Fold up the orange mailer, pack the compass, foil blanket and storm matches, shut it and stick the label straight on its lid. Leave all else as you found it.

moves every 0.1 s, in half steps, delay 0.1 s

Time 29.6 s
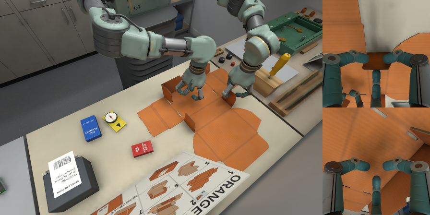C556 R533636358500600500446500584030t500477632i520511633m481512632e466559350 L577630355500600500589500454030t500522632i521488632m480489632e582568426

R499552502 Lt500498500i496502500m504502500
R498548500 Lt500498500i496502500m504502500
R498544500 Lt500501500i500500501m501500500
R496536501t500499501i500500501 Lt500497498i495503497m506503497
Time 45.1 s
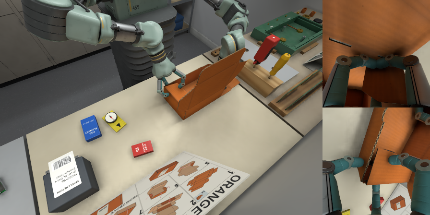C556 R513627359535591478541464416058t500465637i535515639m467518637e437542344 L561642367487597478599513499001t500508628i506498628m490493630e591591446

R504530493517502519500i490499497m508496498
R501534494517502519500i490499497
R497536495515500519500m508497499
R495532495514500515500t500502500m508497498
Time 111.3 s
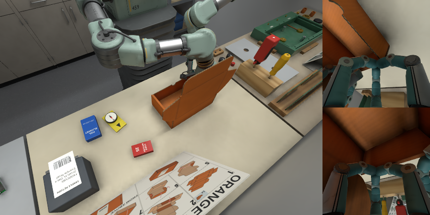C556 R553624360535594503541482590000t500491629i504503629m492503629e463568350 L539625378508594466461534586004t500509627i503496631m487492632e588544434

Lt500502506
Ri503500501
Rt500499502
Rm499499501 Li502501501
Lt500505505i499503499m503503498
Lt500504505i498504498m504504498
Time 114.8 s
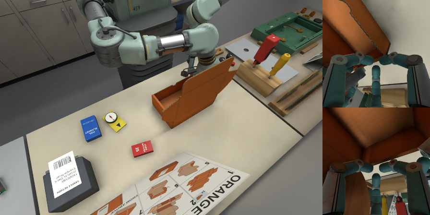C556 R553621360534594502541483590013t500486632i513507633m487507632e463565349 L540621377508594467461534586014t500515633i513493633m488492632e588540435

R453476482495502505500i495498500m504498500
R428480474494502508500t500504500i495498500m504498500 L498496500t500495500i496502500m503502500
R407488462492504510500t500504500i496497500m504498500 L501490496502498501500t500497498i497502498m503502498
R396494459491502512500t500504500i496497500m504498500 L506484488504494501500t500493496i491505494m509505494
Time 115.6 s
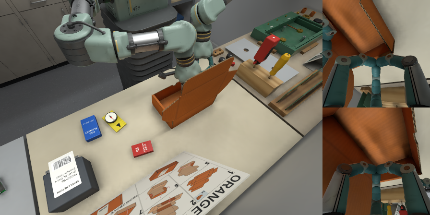C556 R526618348524597493544495589000t500493633i507504633m493504633e442558343 L544619372508596474453526584001t500509633i507496633m493495632e587540434

R391502458489504513500t500504498m504497497 L527518465514484505500t500497499i498501499
R394504459491502512500 Lt500497498i496502497m504502497
R401512464491502512500 Lt500496498
R415520469493502512500 L500500502t500496498
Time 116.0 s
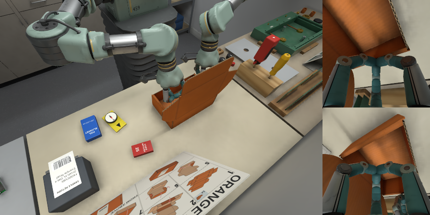C556 R508619340518598487546503589000t500493633i506504633m493504633e428556342 L547622367508598481447520582000t500508633i507496633m493496633e585542431

R442528481e463502500 L500510502m504503497
R471534488 L500520502
R489534496 L502530501
R498532500 L500530502
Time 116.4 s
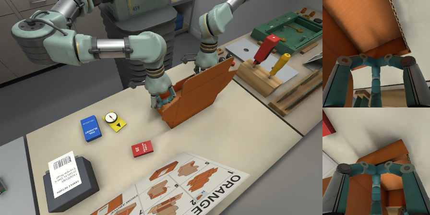C556 R501624337515598485546507588000t500493633i506504633m493504633e423557342 L547624367508598481447520582000t500506632i507496633m494496632e585544430

R499536502t500503499 L502536501t500492495i488507491m511507492
R500540500t500502499i497498498 L502540500t500487490i481511482m517511484
R500540500 L504540499t500485488i478513478m521513480
R500538498i498499499 Li479513480m520512481
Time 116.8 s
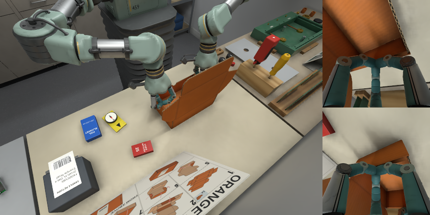C556 R501624338515598484546507588000t500493632i505503632m492504632e424558342 L547624367507598480447521582000t500504630i506496631m494495631e585545430

R503524493t500499500i501501500m502499500 L509522494t500492493i485509487m514509488
R506506488t500494501i506504501m498502501 L512506489t500504499i498501496m502501497
R506482488t500491501i509506501m495504501 L511482487t500512502i507496501m493496501
R498458492500500500500t500493502m495503502 L509460496502500500500t500509502i506495502m494495502
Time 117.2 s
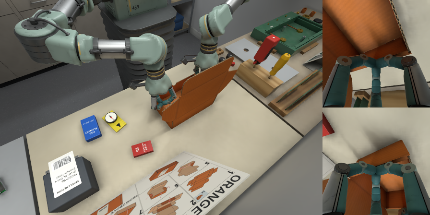C556 R501624336513598486546506588005t500488632i508506631m491505631e424557342 L548624366507598482447519582001t500509630i507496630m493496630e584545430

R469444509508500508500t500488501i514508502m489506501 L508444533513500503500t500516503i512491502m488491503
R435438530519500518500t500496500i506503501m495503500 L505438573525500509500t500507502i506496502m494496502
R422448537523500521500t500490500i510505500m490506500 L503448590529500512500t500511501i511494501m489494501
R432462532521500520500t500492500i507504500m491505500 L502462578527500512500t500508499i509496500m491496500
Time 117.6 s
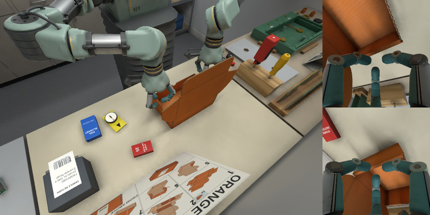C556 R494616338506600493546503589026t500479633i519512633m483510632e420551342 L549616374504600492446509584026t500522633i517489633m483489633e586538434

R457478518515500513500i506503500m493504500 L503478549t500506499
R479490507508500508500
Rt500499500i501500500 L502496508
Lm499501500
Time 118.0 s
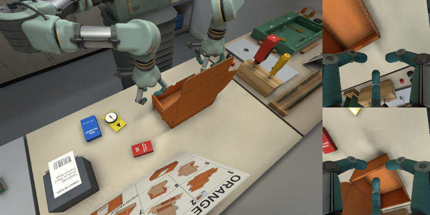C556 R488614341500600500546500589040t500471633i525515633m476514632e418549343 L549614380500600500446500584040t500528632i524485632m476485632e588536436

Rt500501500 L499496504i500501500
hold
R501496504
hold
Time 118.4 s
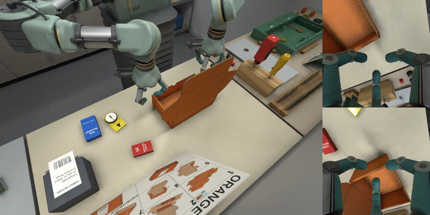C556 R488613341500600500546500589040t500472633i525514633m476514632e418549343 L549614380500600500446500584040t500528632i524486632m475486632e588536436

R503496503 L501498504
L501498504
hold
hold
R500498502
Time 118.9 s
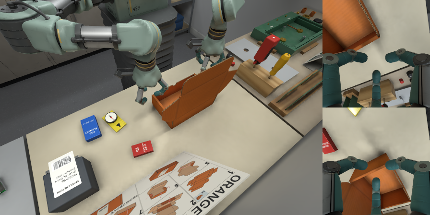C556 R489613341500600500546500589040t500472633i525514633m476514632e418548343 L550614380500600500446500584040t500528632i524486632m475486632e588536437

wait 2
Lt500502502i502499502m499499502
Lt500512509i512493510m489493510
Lt500531516i529483516m472483516
Lt500543513i538478513m462478513
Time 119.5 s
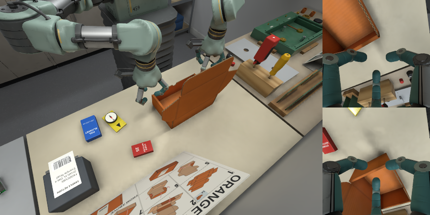C556 R489613341500600500546500589040t500472633i525514633m476514632e418548343 L550614380500600500446500584054t500535638i530483639m470483639e588536437

Lt500540505i534480505m465480505
Lt500525498i522487498m478487498
Lt500511498
Lt500504499
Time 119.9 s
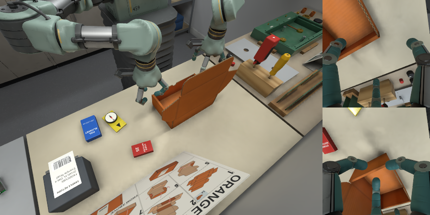C556 R489613341500600500546500589040t500472633i525514633m476514632e418548343 L550614380500600500446500584142t500580647i569460647m431460648e588536437

hold
Rt500498502i501501502m498501502
Rt500487510i511506510m488507510
Rt500470515i528516516m471517516
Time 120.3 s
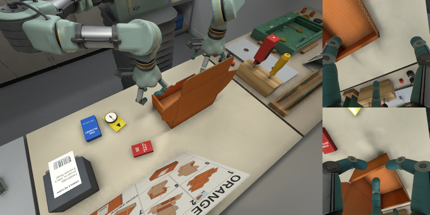C556 R489613341500600500546500589042t500471634i525515634m475514633e418548343 L550614380500600500446500584142t500582647i571459646m429459646e588536437

Rt500459512i538522512m462522512
Rt500463505i535520504m466520504
Rt500475499i522513498m478513499
Rt500486498
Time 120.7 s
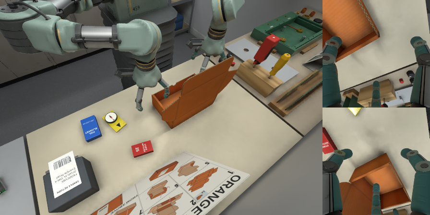C556 R489613341500600500546500589132t500427649i565538648m436537648e418548343 L550614380500600500446500584142t500582647i571459646m429459646e588536437

hold
Rt500496499
hold
Rt500501500 B500498500
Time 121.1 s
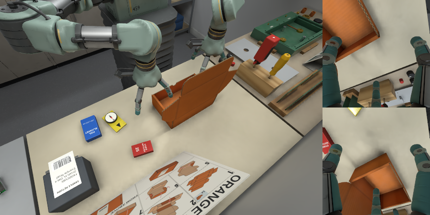C556 R489613341500600500546500589142t500418647i571541647m429541647e418548343 L550614380500600500446500584142t500582647i571459646m429459646e588536437

Rt500501500 B501490500
B503476501
B504465501
B504462501
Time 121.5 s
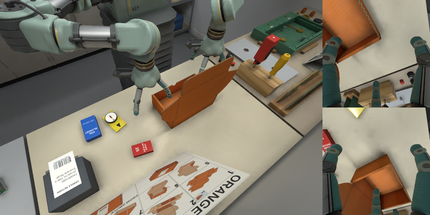C556 R485613338499600499546501589142t500418647i571541647m429541647e412549337 L546614377500600499446501584142t500582647i571459646m429459646e581536431

L489496496502500500500 B503470500
B501485500
L513498513
hold
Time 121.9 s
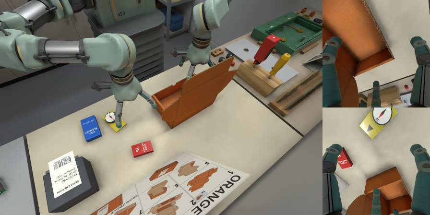C556 R473614328501600501546499589142t500418647i571541647m429541647e406548332 L534613368501600501446500584142t500582647i571459646m429459646e575536427

hold
hold
hold
hold
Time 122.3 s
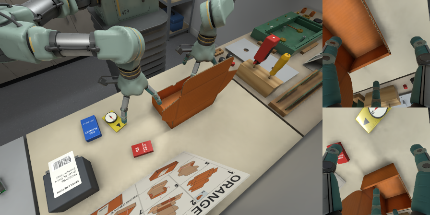C556 R477613332500600499545501589142t500418647i571541647m429541647e406548332 L538614371499600500446500584142t500582647i571459646m429459646e575536427

hold
hold
hold
hold
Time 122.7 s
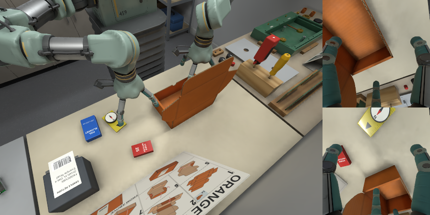C556 R475613330500600500546500589142t500418647i571541647m429541647e405548332 L536614370500600500446500584142t500582647i571459646m429459646e575536427

hold
hold
L503496505500486500500t500497500i497502500m503502500
L509494512500470500500t500494502i492504503m508505503
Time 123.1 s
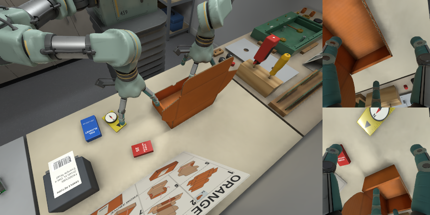C556 R476613331500600500546500589142t500418647i571541647m429541647e406548332 L537614370500600500445500584142t500582647i571459646m429459646e575536427

L519490518500446500500t500497500i497502500m503502500
L524488523500428500500t500492500i493504500m507504500
L529486526500418500500t500491499i492505499m508504499
L529488528500412500500t500491499i491505499m508505499
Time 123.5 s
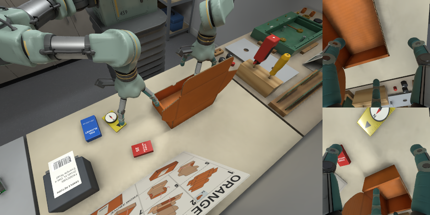C556 R476613331500600500546500589142t500418647i571541647m429541647e405548332 L539613372500600500427500568135t500577647i565462647m435462647e577536429

L529488528500412500500t500492499i491505499m509505499
L529486528500410498500t500493500i491505500m509506500
L529486526500410498500t500494500i490506500m510506500
L527486527500410500500t500494500i489506500m511506500
